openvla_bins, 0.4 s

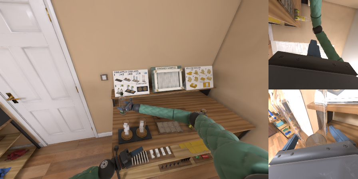R -141 177 1013, -84 -4 53, 49 -45 74, 106. L 40 361 540, 90 -30 32, -5 -79 -61, 0. Base. Camera 802, 0 -86 -52

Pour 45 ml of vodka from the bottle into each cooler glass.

126 127 129 128 127 128 128 129 128 128 128 128 128 1 128 128 128
